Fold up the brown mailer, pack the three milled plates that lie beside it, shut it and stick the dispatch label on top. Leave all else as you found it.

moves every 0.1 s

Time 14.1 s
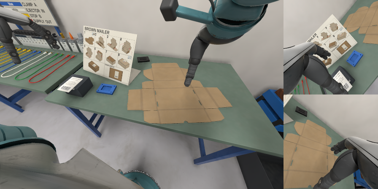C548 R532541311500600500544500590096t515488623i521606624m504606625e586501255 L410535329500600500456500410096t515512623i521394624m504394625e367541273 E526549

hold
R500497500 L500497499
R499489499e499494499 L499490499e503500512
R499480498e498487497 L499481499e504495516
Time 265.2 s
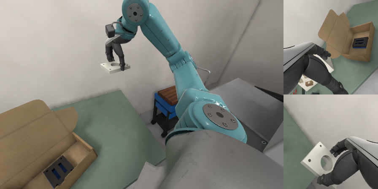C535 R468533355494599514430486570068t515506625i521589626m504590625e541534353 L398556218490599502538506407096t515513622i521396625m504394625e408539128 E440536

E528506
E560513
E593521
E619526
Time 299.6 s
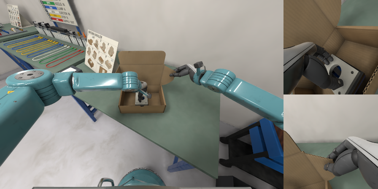C548 R537578357425553539546500589000t514539624i521550625m505552625e615565268 L496610345500600500466500406056t516489625i521418625m504418625e417550302 E500549

R484500490500514501500e486515510
R487499494500509501500
hold
Rm500489494
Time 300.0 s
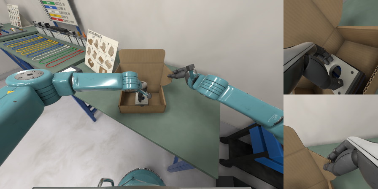C548 R535578354431553550559500581000t516538624i521550625m505549624e611569270 L496610345500600500466500406056t516489624i521418625m504418625e418550302 E500549

R495500500499498500500 Lm501498501
Lt500498500
hold
hold
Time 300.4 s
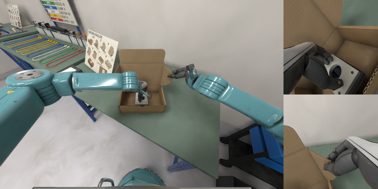C548 R535578354431553550559500581000t516538624i521550625m504549624e611569270 L496610345500600500467500406056t516489624i521418625m504418625e417550302 E500549

R494499497500500500500t502519492i499487494m500495497
R493498492500503500500t500501500i500499500m500499500
R488498489500505500500t500499500i500501500m500501500 Lm500497501
R483498488500505500500t500499500i500501500m500501500
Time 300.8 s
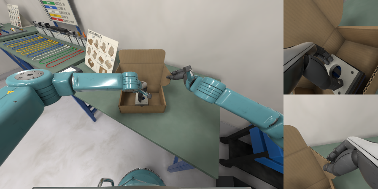C548 R532577351435553555564500577002t516536624i521555626m504551625e609571271 L496610345500600500467500406056t516489624i521418625m504418625e418550302 E500549

R479500488499506500500t500498499i500500499m500502499 Lm500497502
R477501489499508500500t500498499i500499498m500502499 Lt499498501
R475501491500508500500t500493500i500508499m500511500
R474500493500507500500t499487500i500513498m500514500e468511519
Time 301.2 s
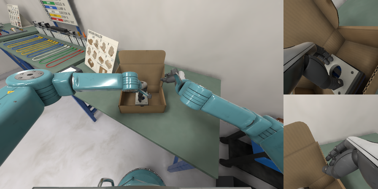C548 R524577347442552562573500569017t516530624i521565626m504559625e599577277 L496610345500600501467501406056t516488625i521418625m504418626e418550302 E500549

R477500497499505500500t499481499i500516496m501517500e471507517 Lt499498500
R481501501499504500500t500486500i500515496m501516500e477505513
R488503502t500494500i500510497
R495503502499499499500t500500501m500505501 Lm500497501
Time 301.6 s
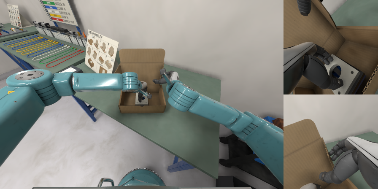C548 R518577347445552565576500565050t515515624i521584622m504577625e590580282 L496610345501600501467501406056t516488625i521418625m504418626e418550302 E500549

R506502501499497499500i500500501m500502501
R516502501499494500500i500498502
R521502503500491500500i500494503
R523501505500488500500i500494502 L498512499
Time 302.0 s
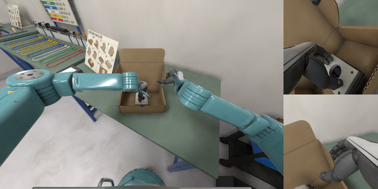C548 R525577347439553559570500572048t515516625i521581625m504578626e598578278 L496610345501600501467501406056t515488624i521418625m504418626e418550302 E500549

R526499506499486500500i500494502 L498499499t499499500
R529495505499486500500i500495501m500499500e541471474 L497484498
R531484497500489499500i500497500 L495467495500500499500t499501500m500498500
R530475490499492497500i500500499 L493459488499499497500t500501500m500502499e485477498
